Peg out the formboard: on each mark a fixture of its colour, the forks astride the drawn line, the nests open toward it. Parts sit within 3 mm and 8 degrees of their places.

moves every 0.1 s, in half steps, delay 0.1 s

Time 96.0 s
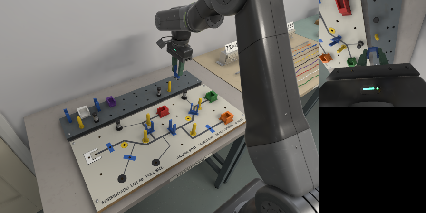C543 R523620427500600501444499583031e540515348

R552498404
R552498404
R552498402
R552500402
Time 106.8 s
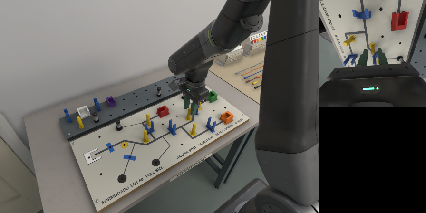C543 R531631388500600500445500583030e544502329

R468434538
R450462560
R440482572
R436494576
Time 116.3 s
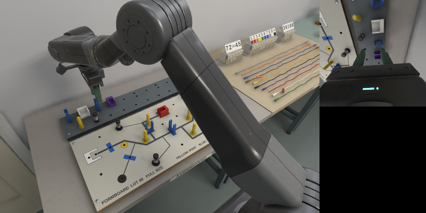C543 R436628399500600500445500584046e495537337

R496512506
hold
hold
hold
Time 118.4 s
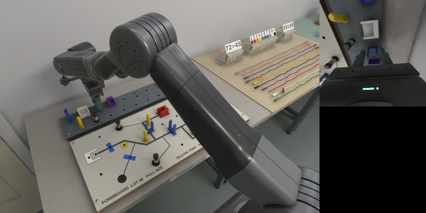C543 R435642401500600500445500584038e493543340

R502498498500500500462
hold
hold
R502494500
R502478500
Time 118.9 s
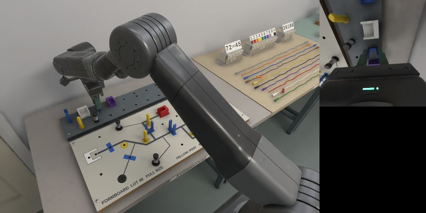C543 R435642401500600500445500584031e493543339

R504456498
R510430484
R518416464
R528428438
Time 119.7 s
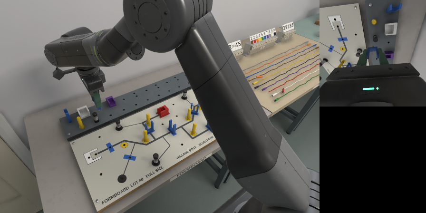C543 R445622378500600500445499584031e505518323

R546506402
R544518404
R542532410
R532546432
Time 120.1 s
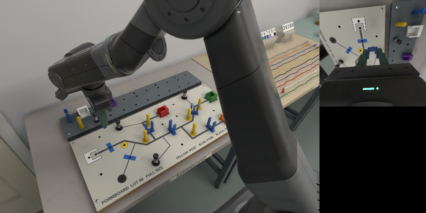C543 R454626358500600501445499583031e511510312

R522552458
R510546480
R504530492
R502512498
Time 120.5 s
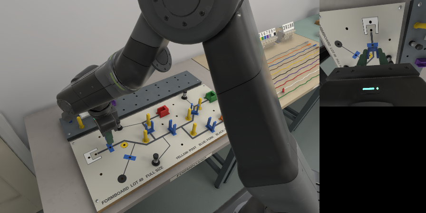C543 R457636352500600500445500583031e509511311

hold
hold
R502504500
R502510500
R502516500
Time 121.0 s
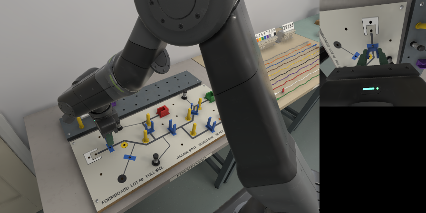C543 R457637352500600500445500583031e508512312

R502520500
R502520500
R502516500
R502508500
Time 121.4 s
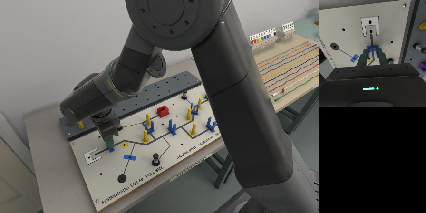C543 R457641352500600500445500583031e505514313

hold
hold
R502500500500500500515
hold
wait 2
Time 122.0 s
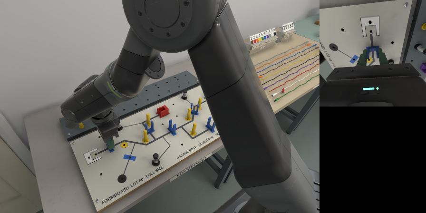C543 R457642352500600500445500583035e505514313

hold
hold
R502488498
R502470498
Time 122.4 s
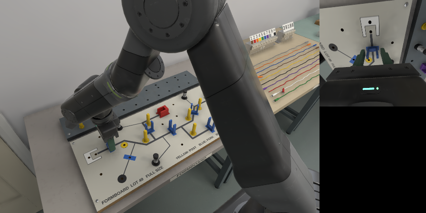C543 R457641352500600500445500583046e505514313

R500444500
R496420504
R476420518
R446446538
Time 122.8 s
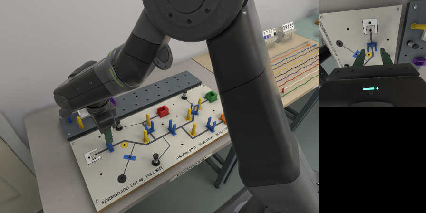C543 R454627354500600500445500583046e511509310

R422476554
R414490560500502500500
R416496560
R416498560
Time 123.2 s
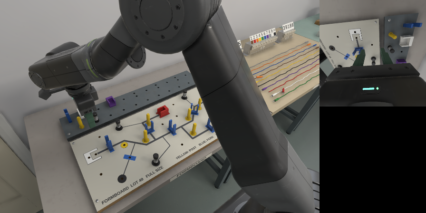C543 R437624366500600500445500584046e501519317

R416500558
R416504558
R420512556
R426522552
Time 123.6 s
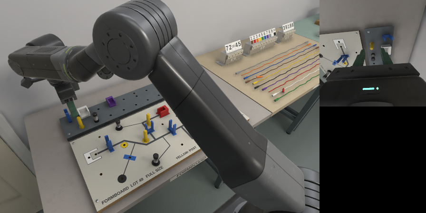C543 R418625378500600500445500584046e488537325

R444526540
R470526522
R490518508
R498506502
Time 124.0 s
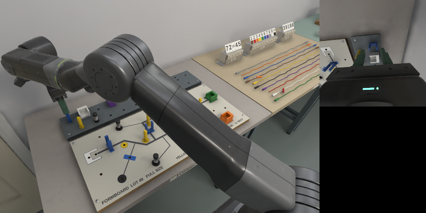C543 R410631384500600500445500584046e482550329

hold
hold
hold
R504526500
R504552500
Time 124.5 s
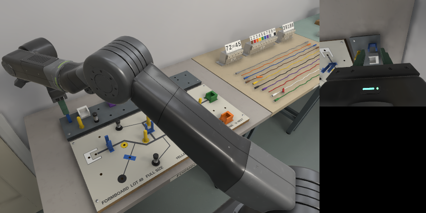C543 R410633384500600500445500584046e481551329

R504554500
R502534500
R504514500
hold
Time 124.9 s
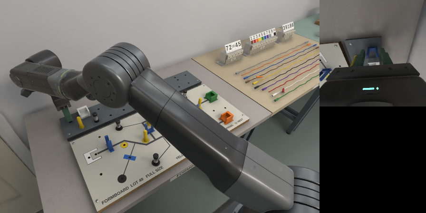C543 R410642384500600500445500584046e480554330

hold
R502498498500500500460
R502498498500500500460
R502498500500500500460
R502498500500500500460
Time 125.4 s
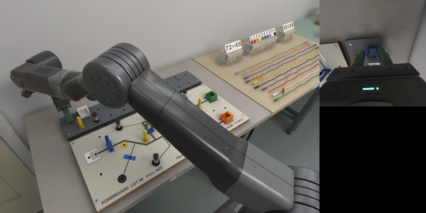C543 R410642384500600500445500584032e480554330

hold
hold
R502494500
R502476500
R506452498
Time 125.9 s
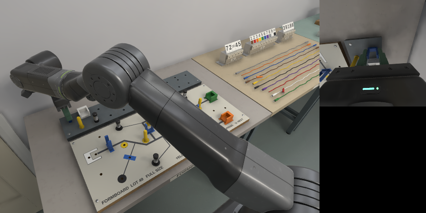C543 R410641384500600500445500584031e480554330

R514422492500492502500
R528404482500482500500
R554414466500476500500
R576438450500474500500
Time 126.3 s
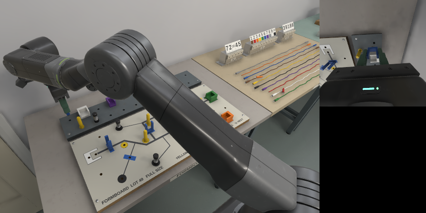C543 R414625382500600500438500579031e487539326

R592460442500472500500
R596478438500472498500
R598490438500472498500
R598496438500472500500
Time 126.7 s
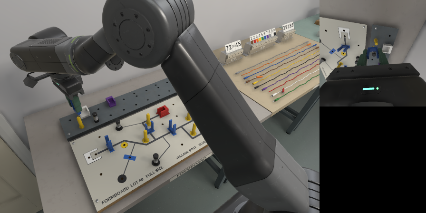C543 R433618370500600501424499564031e502518317

R600498436500474500500
R600500436498474498500
R598506438498472498500
R596514440500472498500
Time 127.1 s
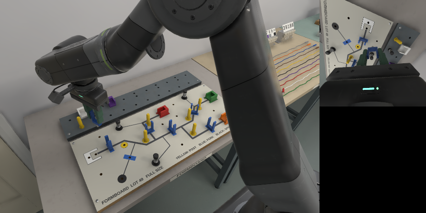C543 R454618356500600500412499548031e517506309

R594528440500472500500
R586544444500474500500
R562558460500476500500
R538566476500480498500
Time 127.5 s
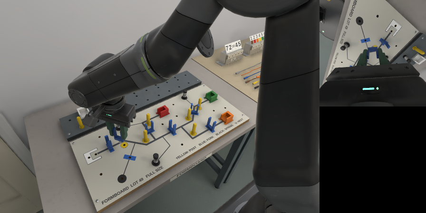C543 R472626344499600501404499529031e523501304

R518554490498486498500
R508534498500492500500
R504516500
hold
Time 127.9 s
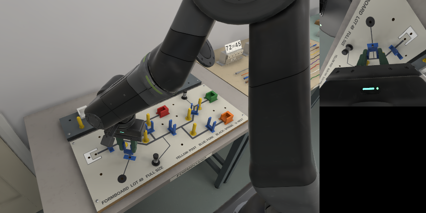C543 R476636342500600500402500520031e519504306

hold
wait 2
R500504498
R500510498
R500516498
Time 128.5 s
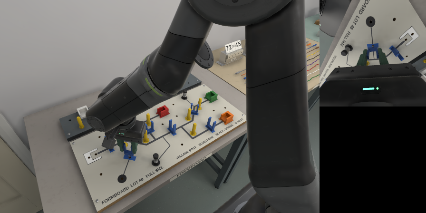C543 R475637342500600501402500520031e518504306

R502520500
R502520500
R502518500
hold
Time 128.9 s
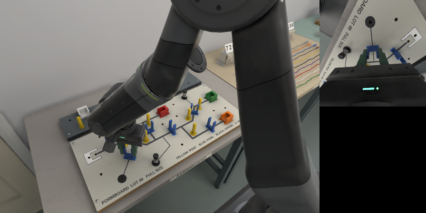C543 R475641342500600501402500520031e515506307

hold
hold
R500500500500500500515
hold
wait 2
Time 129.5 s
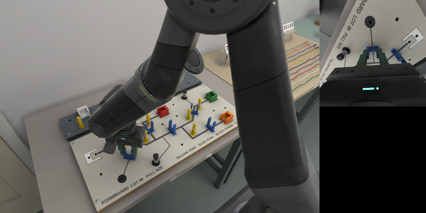C543 R475642342500600501402500520037e515507307

R502500498
hold
R502488500
R502470500
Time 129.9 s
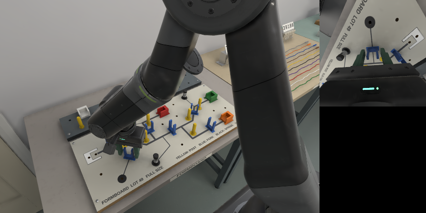C543 R475642342500600501402500520046e515506307

R502446500
R500420502500496500500
R482416518500490500508
R456438544500480500500
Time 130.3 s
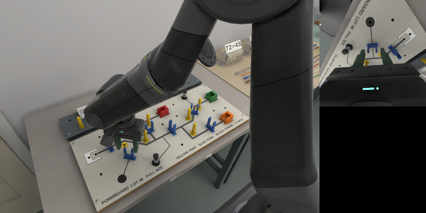C543 R475629343500600501402500518046e524501304

R436466564498474500500
R428484572498472500500
R426492572500472500500
R426496572502470500500
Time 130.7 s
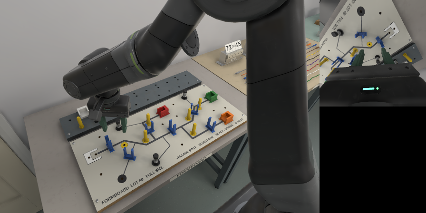C543 R461622356500600500400500499054e516507311

R426498572502470500500
R426498572500472502500
R426500570500472502500
R428504572500472500500
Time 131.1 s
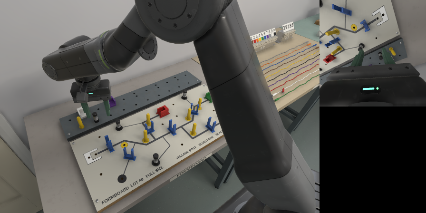C543 R444622372500600500403500478054e504518321

R428512570502472500500
R428524568502472502500
R438538560500472502500
R452554548500474502500
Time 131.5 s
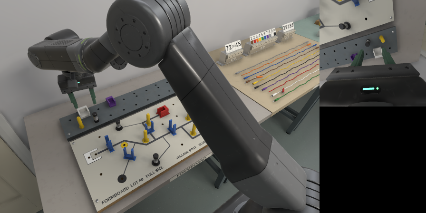C543 R428626386500600500409500458054e492536330

R470556532500480502500
R486544514502486502500
R498524504502492502500
hold
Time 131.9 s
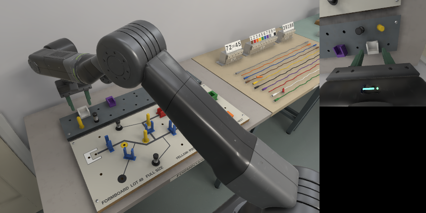C543 R422636392500600500416500446054e487545334

hold
R502498500500500500500
hold
hold
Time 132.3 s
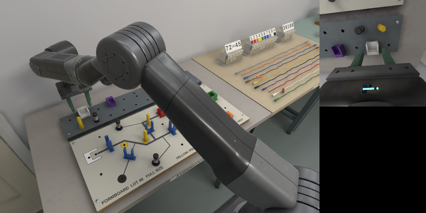C543 R422637392500600500416500445054e487545334

R504518498
R504538500
R502540500
R502524500
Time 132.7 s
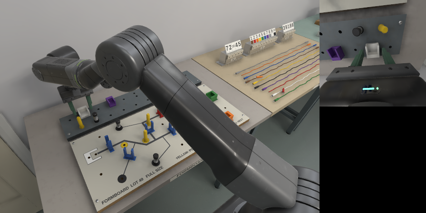C543 R422643393500600500416500445054e486548335

R504510498
hold
hold
R502498500500498500460
R502498500500498500460
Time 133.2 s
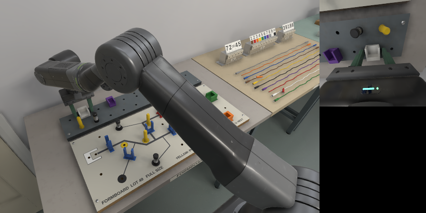C543 R423645392500600500417500445054e486549335

R502498500500500500460
hold
R502498500500500500460
R502498500500500500490
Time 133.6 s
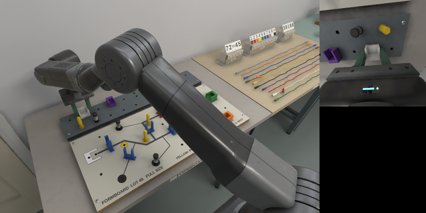C543 R423645393500600500417500445039e486549335

R502494500500500500490
R502478498500500500490
R502460498500498500500
R504446496500488500500
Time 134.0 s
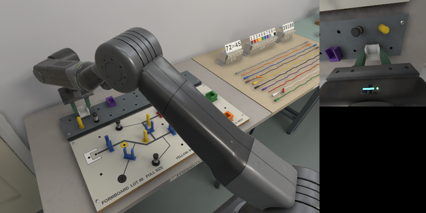C543 R422641392500600500417500444039e486547334

R506442492500474500500
R510442482500466500500
R514450472500464500500
R518458464500462500500
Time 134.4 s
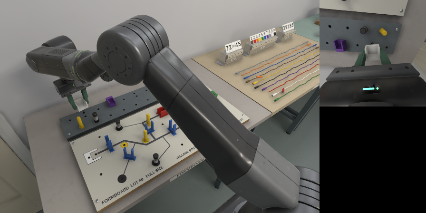C543 R424629389500600500432500427039e490539331

R520466458500462500500
R524474452500462500500
R524480448500464500500
R524484446500464500500
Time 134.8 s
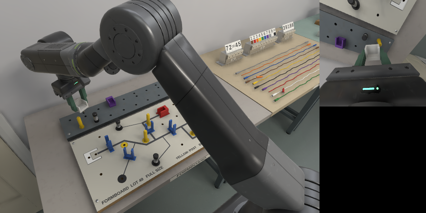C543 R428624379500600501455501411039e495529324

R524490446500462500500
R526494446498462500500
R526496446498462500500
R526498446500462500500
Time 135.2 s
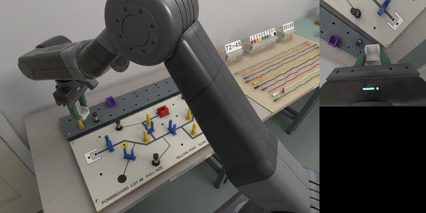C543 R433623368500600500481500402039e499521318

R524500444500462500500
R524504446500464500500
R524508446500464500500
R524512448500462500500
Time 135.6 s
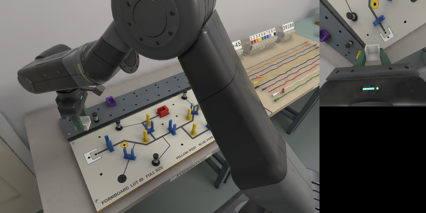C543 R438624356500600500509500400039e503516312

R524516450500462500500
R522524454500462500500
R520534458500462500500
R516544468500464500500
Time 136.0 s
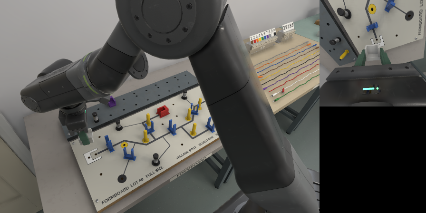C543 R442630346500600501537501407039e504514307

R512546480500466500500
R506540490498474500500
R504528496500484500500
R502512500500492500500
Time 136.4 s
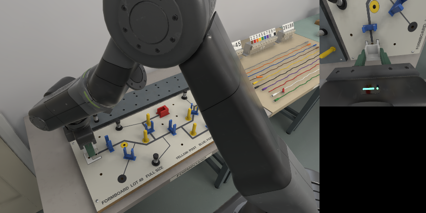C543 R443639343500600500554500416039e501516307

hold
hold
hold
R502504500
R502510500
